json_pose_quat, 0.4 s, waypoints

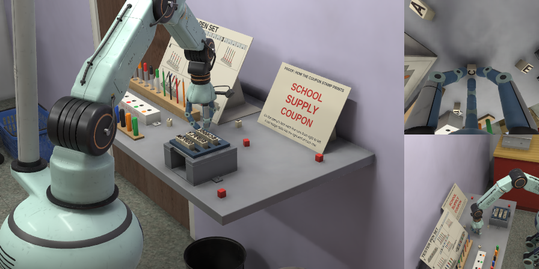R 493 283 26, 0 0 -100, -98 -22 0, 17, tips 0 -18 147, 14 9 147, -13 7 146. Base. Camera -531 -1244 868, 50 75 -43, 82 -57 -4
{"arm": {"position": [0.493, 0.283, 0.026], "rotation": [0.002, 0.780, -0.625, 0.001], "gripper": 0.017, "thumb": [0.000, -0.018, 0.147], "index": [0.014, 0.009, 0.147], "middle": [-0.013, 0.007, 0.146]}, "base": [0.000, 0.000, 0.000]}

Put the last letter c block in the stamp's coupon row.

{"arm": {"position": [0.492, 0.282, 0.034], "rotation": [0.002, 0.772, -0.636, 0.000], "gripper": 0.000, "thumb": [0.000, -0.007, 0.141], "index": [0.001, -0.002, 0.138], "middle": [0.000, 0.000, 0.139]}}
